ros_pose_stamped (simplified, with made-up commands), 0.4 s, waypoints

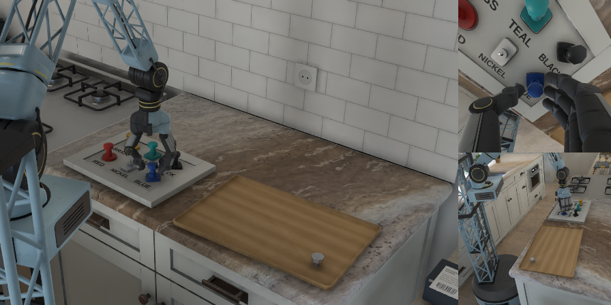R 667 -42 985, -1 0 -100, 35 -94 0, 37, tips 0 -32 176, 30 28 178, 0 29 178, -30 29 178. Camera -863 -718 1913, 85 25 -47, 29 -96 2
pose: {position: {x: 0.6672, y: -0.0423, z: 0.9846}, orientation: {x: 0.984, y: 0.178, z: -0.003, w: 0.001}}
gripper: {position: 0.0375}
thumb: {thumb_x: 0.0000, thumb_y: -0.0319, thumb_z: 0.1759}
index: {index_x: 0.0303, index_y: 0.0281, index_z: 0.1776}
middle: {middle_x: 0.0000, middle_y: 0.0289, middle_z: 0.1784}
ring: {ring_x: -0.0303, ring_y: 0.0286, ring_z: 0.1779}

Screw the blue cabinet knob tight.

pose: {position: {x: 0.6670, y: -0.0429, z: 0.9855}, orientation: {x: 0.818, y: 0.576, z: -0.003, w: -0.001}}
gripper: {position: 0.0372}
thumb: {thumb_x: 0.0000, thumb_y: -0.0316, thumb_z: 0.1758}
index: {index_x: 0.0303, index_y: 0.0277, index_z: 0.1776}
middle: {middle_x: 0.0000, middle_y: 0.0287, middle_z: 0.1784}
ring: {ring_x: -0.0303, ring_y: 0.0285, ring_z: 0.1780}
